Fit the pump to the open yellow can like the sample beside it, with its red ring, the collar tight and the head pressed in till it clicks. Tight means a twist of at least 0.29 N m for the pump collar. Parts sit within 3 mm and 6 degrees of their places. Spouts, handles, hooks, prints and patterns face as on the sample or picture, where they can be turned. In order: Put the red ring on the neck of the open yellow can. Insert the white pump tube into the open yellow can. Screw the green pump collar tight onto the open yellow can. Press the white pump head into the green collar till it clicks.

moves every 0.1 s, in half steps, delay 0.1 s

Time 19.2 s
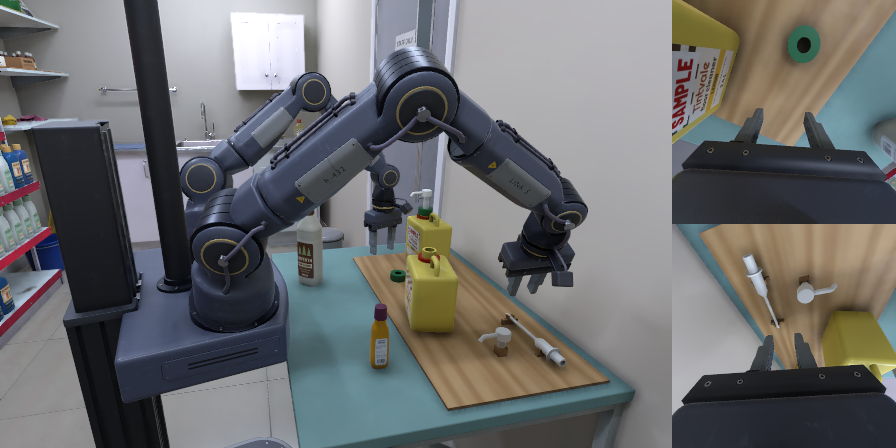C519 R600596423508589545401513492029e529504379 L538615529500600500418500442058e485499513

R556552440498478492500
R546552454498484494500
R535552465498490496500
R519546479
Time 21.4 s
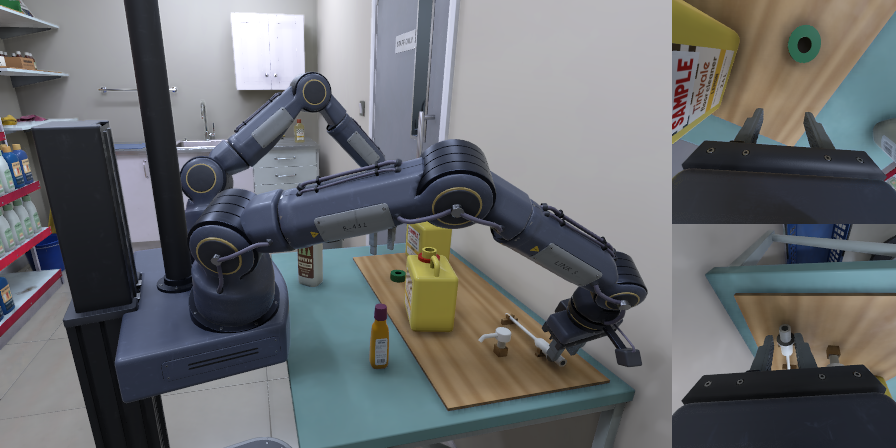C519 R612622413506589545404517479029e541528377 L538615529500600500418500442058e486500513

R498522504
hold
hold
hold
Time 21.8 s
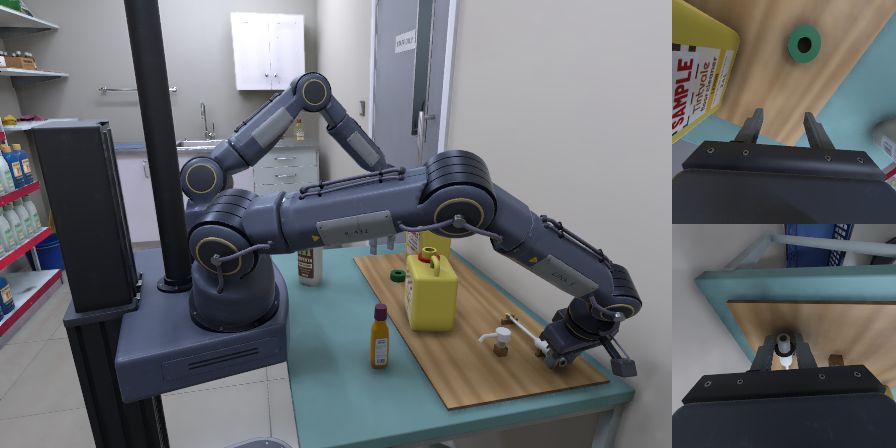C519 R612625413506589544404517479029e541531377 L538615529500600500418500442058e485500513

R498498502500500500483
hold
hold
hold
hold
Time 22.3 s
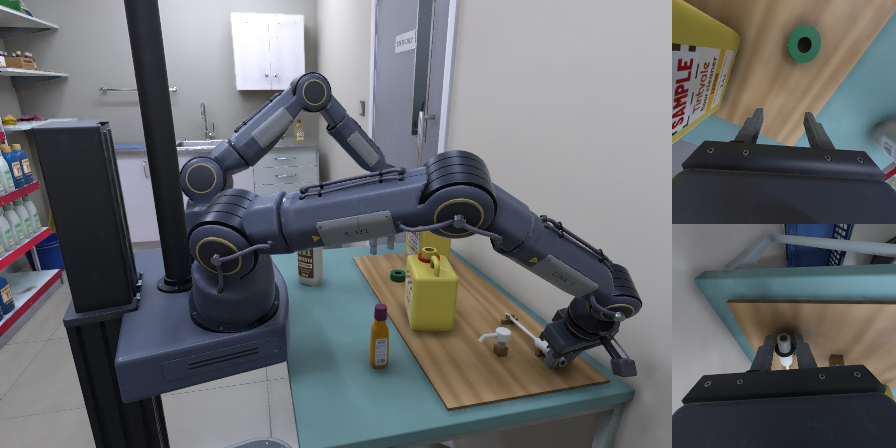C519 R612625413506589545404517479018e542531377 L538615529500600500418500442058e485500513

hold
hold
hold
R496498500500500500495
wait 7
R496482500
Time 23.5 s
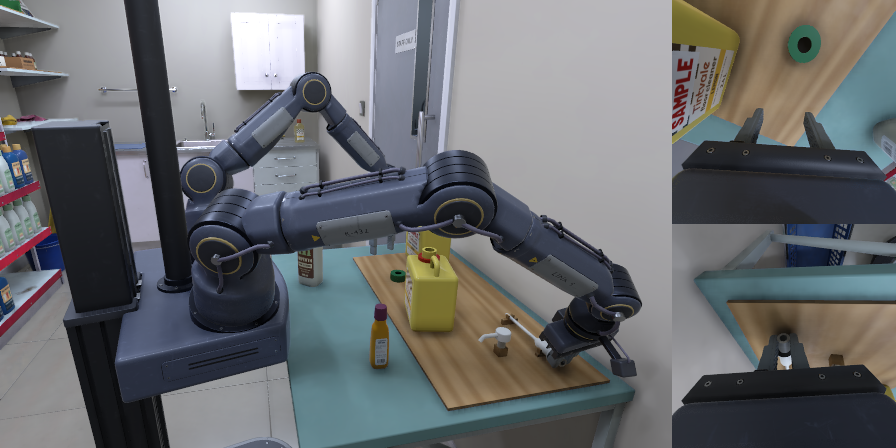C519 R612625413506589545404517480016e541531377 L538615529500600500418500442058e485500513

R496464500e494484494
R496444502
R494434504498498498500
R488422512490494492500
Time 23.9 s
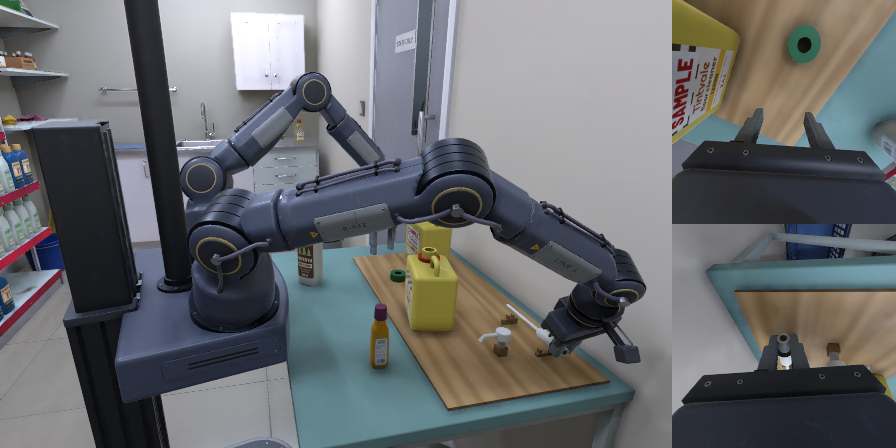C519 R611613413507590543404518478016e539524376 L538615529500600500418500442058e486500513

R479418517484490487500
R475418519479488483500
R473424519475486479500
R475424521473484477500
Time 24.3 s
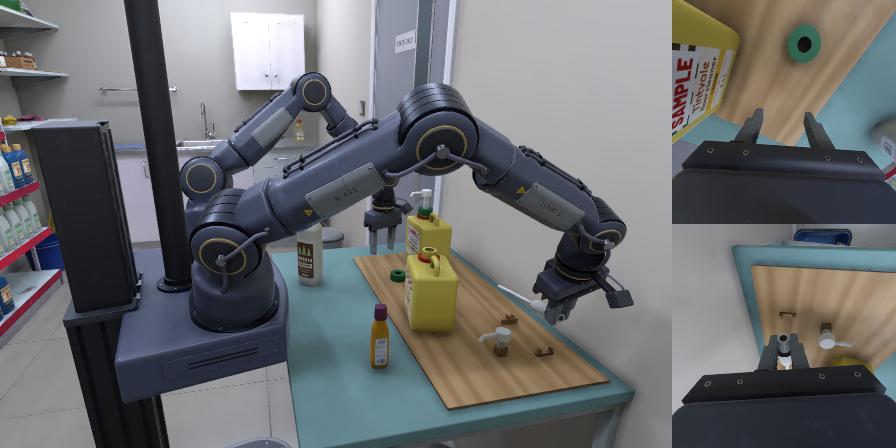C519 R606596417516594529410526465016e531505381 L538615529500600500418500442058e486500513

R475426519473484479500
R475428519473486479500
R475426519473486479500
R475424521473484479500
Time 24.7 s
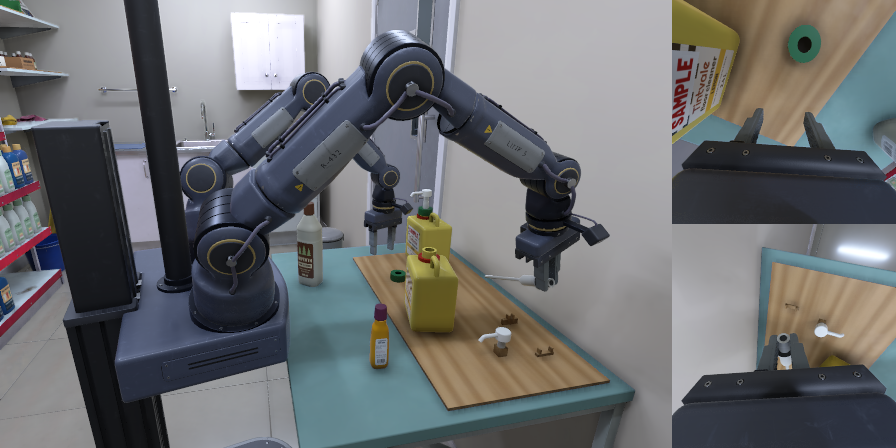C519 R602580422529595512419531450016e520490389 L538615529500600500418500442058e486500513

R475424519473484479500
R475424521473484479500
R475424521473484479500
R473426523473484477500
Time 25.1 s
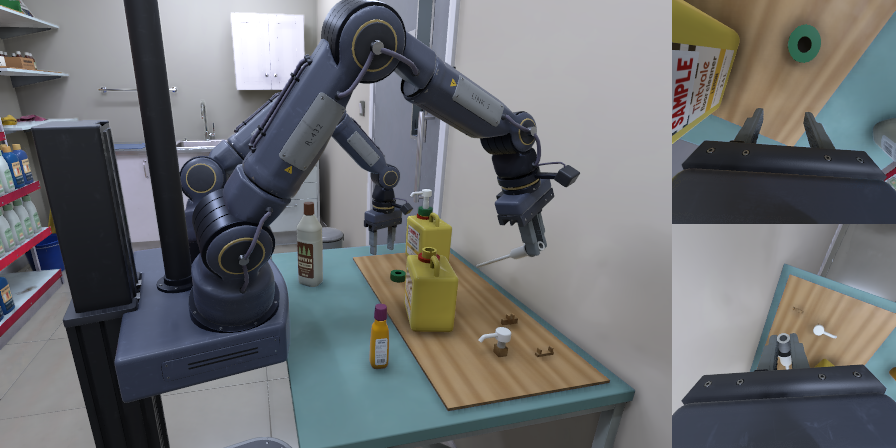C519 R597566426542591499430532436016e508481394 L538615529500600500418500442058e486500513

R471428525475486477500e456474510
R469430529475486479500
R467432531473484479500
R463436535473484479500
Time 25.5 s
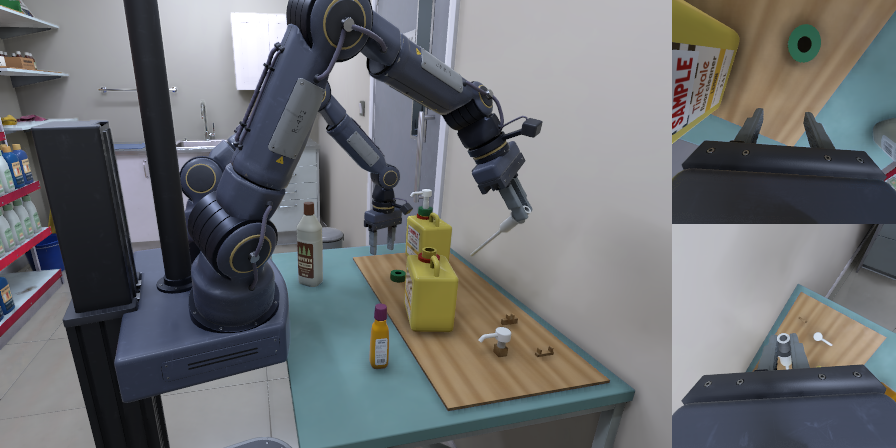C519 R591551432557581488443528422016e498475396 L538615529500600500418500442058e486500513

R459440536473486479500
R456448540473486479500
R454454544475484477500
R448462550473484477500
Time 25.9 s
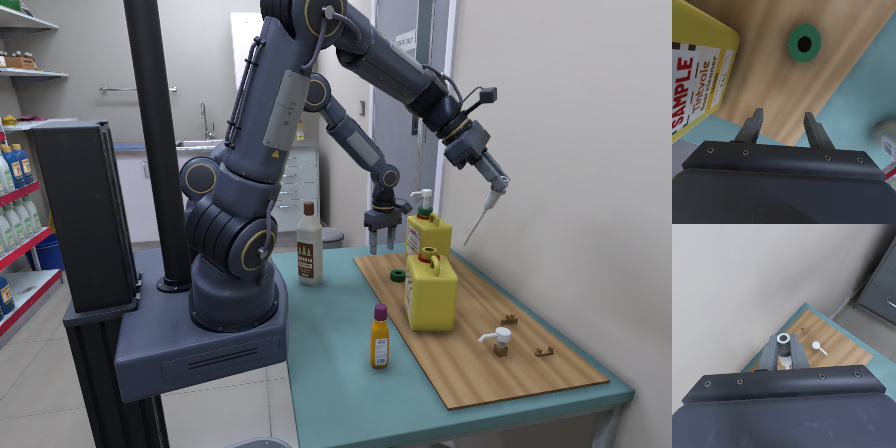C519 R582540441571568481457520412016e490472398 L538615529500600500418500442058e486500513

R444472550473486479500
R446482552475486479500
R446490552475486479500
R442494554477486481500
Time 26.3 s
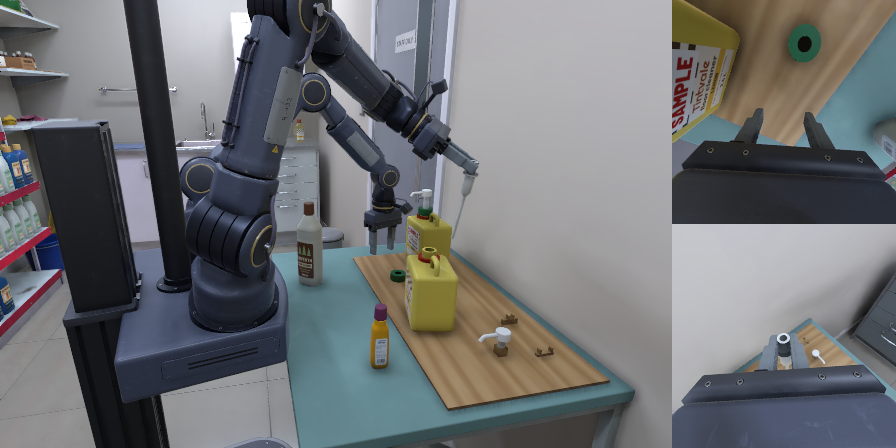C519 R571536452583551477469507405016e486471405 L538615529500600500418500442058e486500513

R442498554483490485500
R448508548488494492500
R459518536494496496500
R473524521
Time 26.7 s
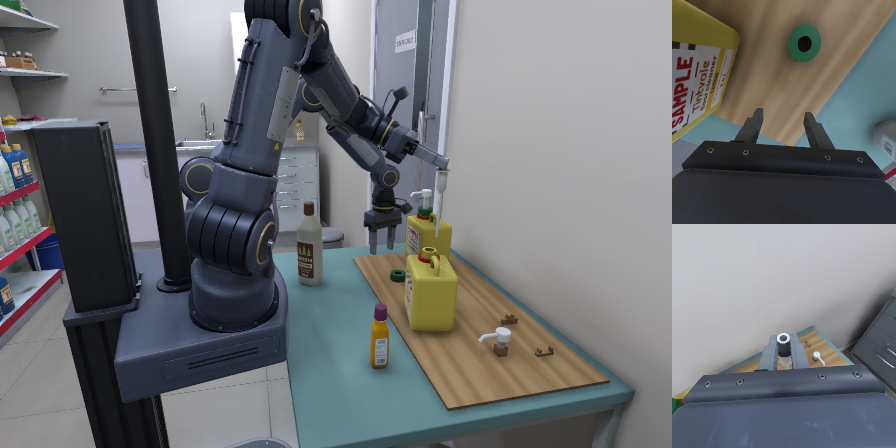C519 R560538463588542478475500403016e484471413 L538615529500600500418500442058e486500513

R486524509
R494516502
hold
hold
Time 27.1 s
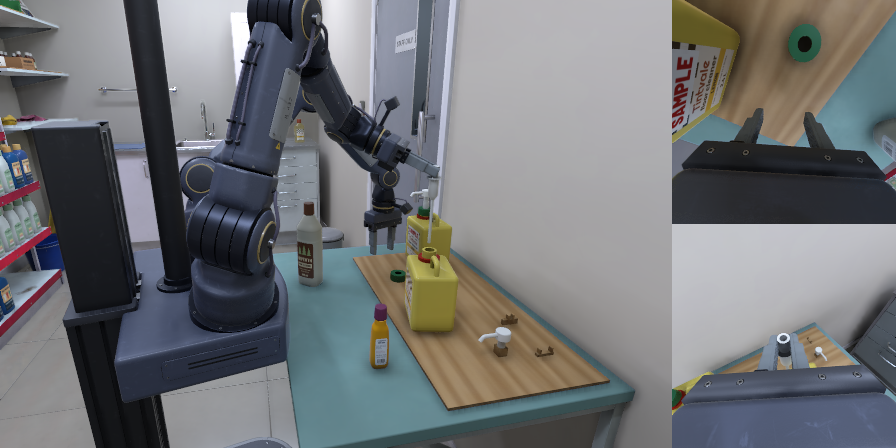C519 R559541464588543478475500403016e484472416 L538615529500600500418500442058e486500513

hold
hold
hold
R500498498
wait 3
R498516498
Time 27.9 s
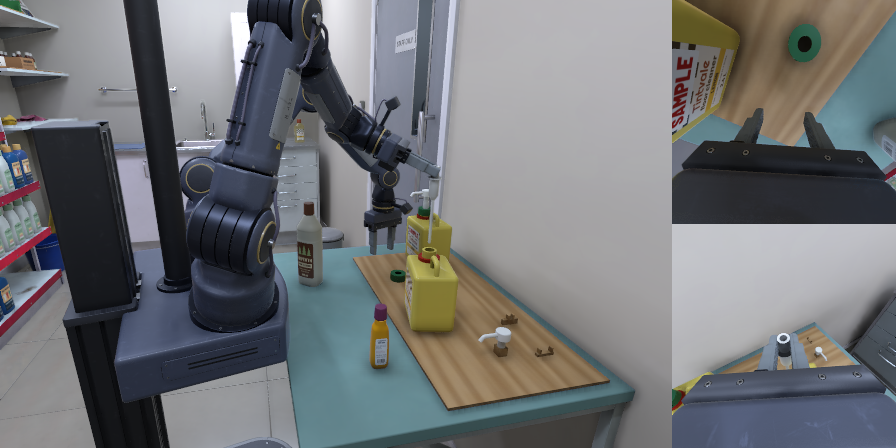C519 R559541464588543478475500403016e484472416 L538615529500600500418500442058e486500513

R500534498
R500546498
R498556498
R498562496
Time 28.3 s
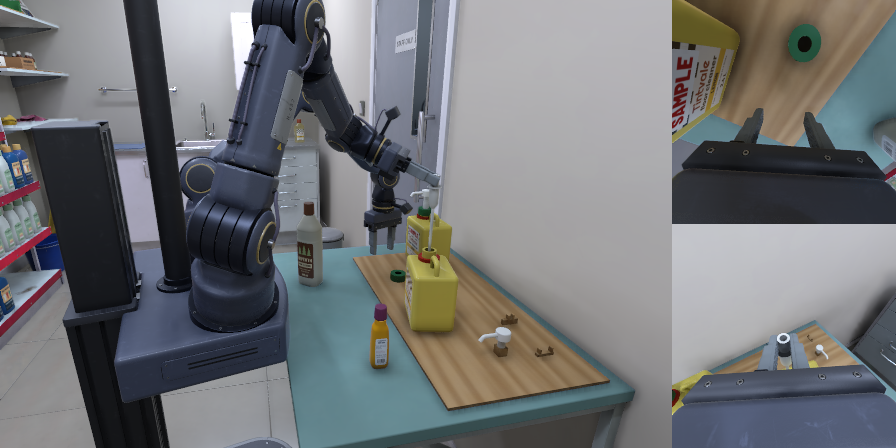C519 R559549464588542478475500403016e486474422 L538615529500600500418500442058e486500513

R498564498
R498560498
R498558498
R498548498500500498500
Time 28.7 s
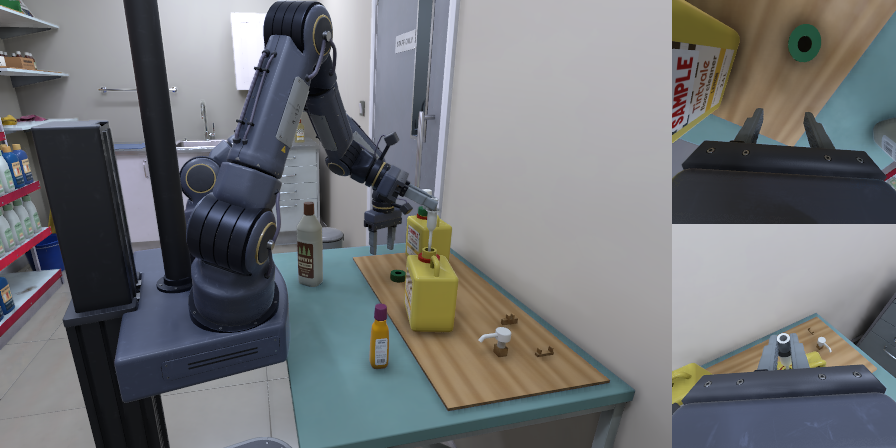C519 R559563464588542478475500403016e489479430 L538615529500600500418500442058e486500513

R498540498
R498532498
R498528498
R498528498
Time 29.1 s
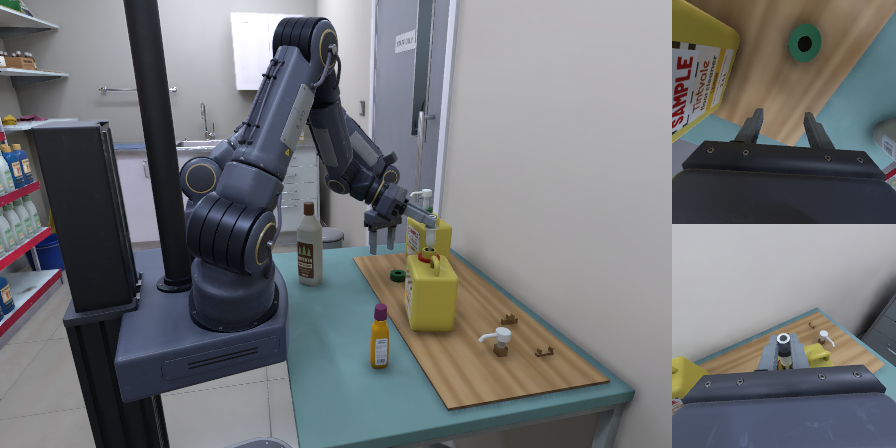C519 R559571464588542477475500403016e490482436 L538615529500600500418500442058e486500513

R498528498
R498528498
R498528500
R498526500
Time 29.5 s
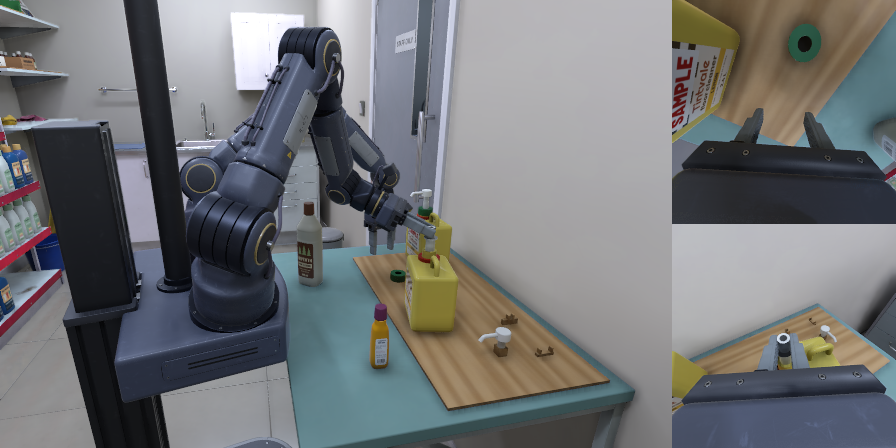C519 R559578463588542477475500403016e492486441 L538615529500600500418500442058e486500513

R498524498
R498518498
R498512498
R498506498
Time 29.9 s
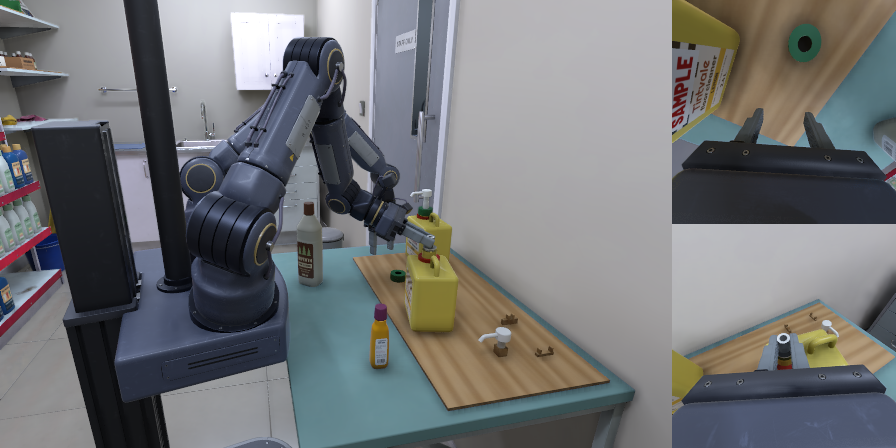C519 R559582464588542477475500403016e493488444 L538615529500600500418500442058e486500513

hold
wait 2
R500498498500500500515
hold
hold
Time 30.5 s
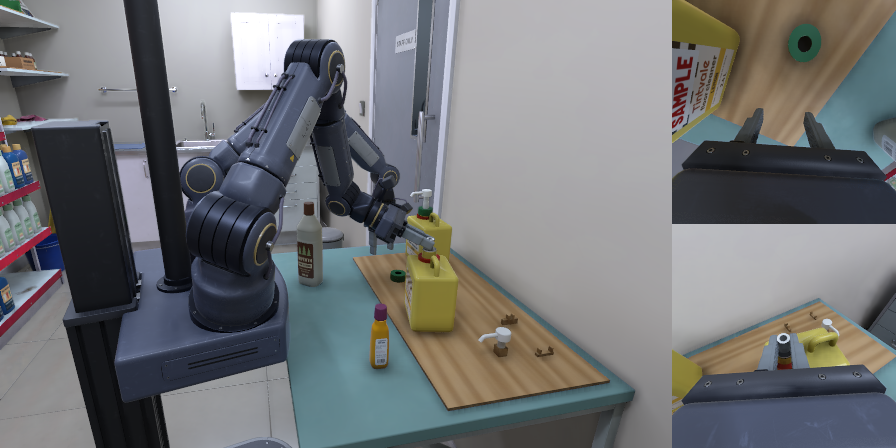C519 R559583464588542477475500403016e493489444 L538615529500600500418500442058e486500513

hold
hold
hold
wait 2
R498478498 L505488482
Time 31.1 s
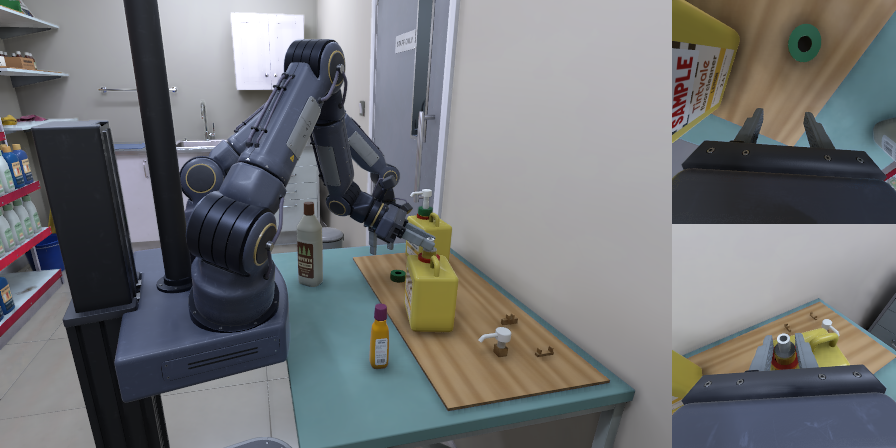C519 R559583464588542477475500403031e493489444 L538615529500600500418500442058e486500513

R498456498500500500513 L513476465
R500446494500500502500 L520468449
R504448490500500504500 L524468441
R511464482500496508500 L527476437
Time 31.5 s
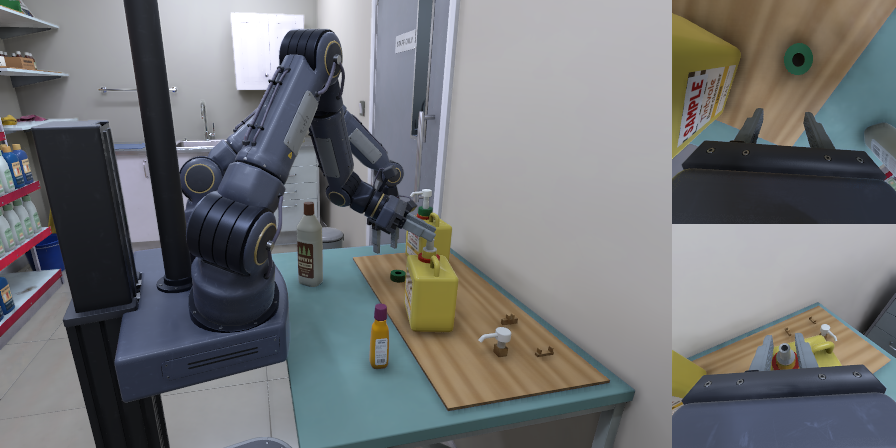C519 R559575463588543477475500403031e491482436 L541610522500600500418500442058e486497507

R519482475499494514500 L524488439
R523498469501494520500 L520504447
R523508467501492524500 L516520461500498500500
R525518463501490530500 L509532476
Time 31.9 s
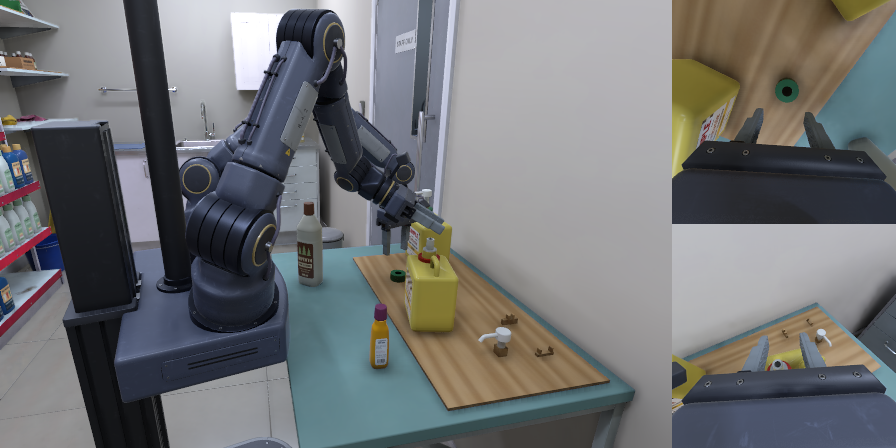C519 R564572458583553481479497402044e494478424 L546609510500600500418500442058e488499500

R528524461501488532500 L502534488
R528528461501486534500 L500522496
R526532459501486536500
R526532459501488536500
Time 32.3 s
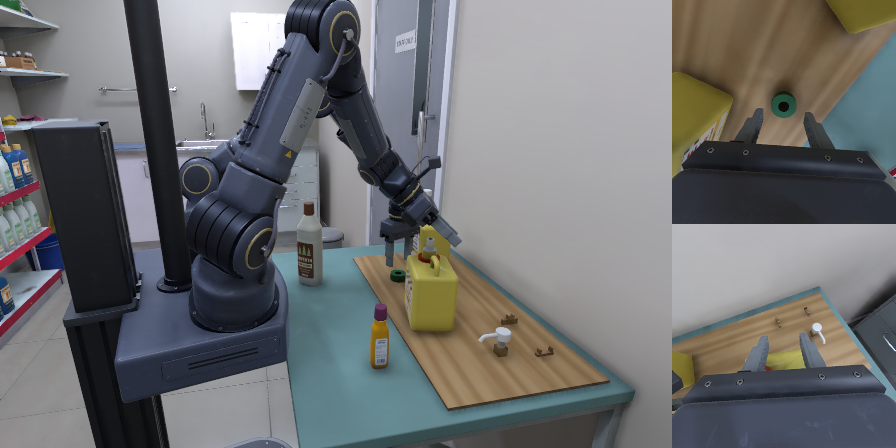C519 R570578449569572488490494401044e500477411 L547615507500600500419500442058e491502499

R528532459501488536500
R526532459501486536500
R526530459501486536500
R524532461501486536500
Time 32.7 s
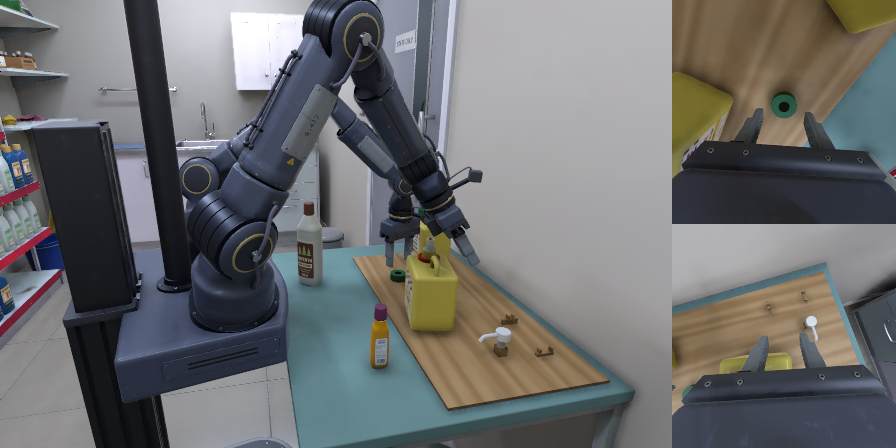C519 R576585440548588494501493400044e509481401 L547615507500600500419500442058e491502499

R524534459501486536500
R522534461501486536500
R520536461501486536500
R517536465499486534500
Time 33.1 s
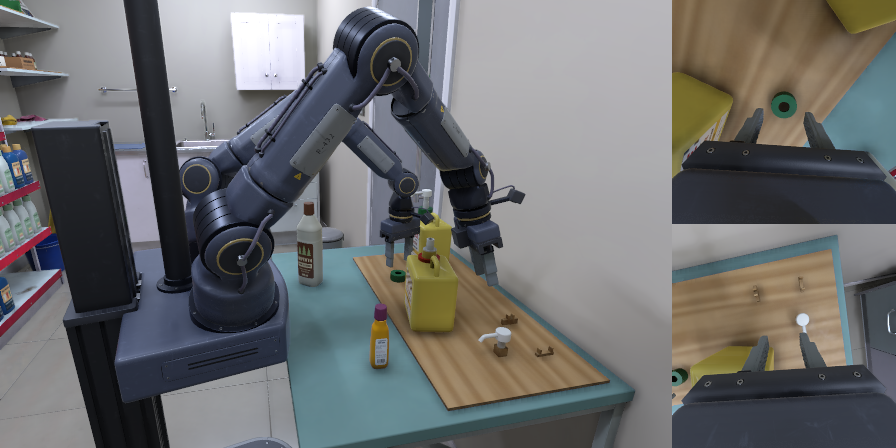C519 R582593431519598499513496401044e520490392 L547615507500600500419500442058e491502499

R517536467499488530500
R517542469501490524500
R517546473501494516500
R513544480500496508500
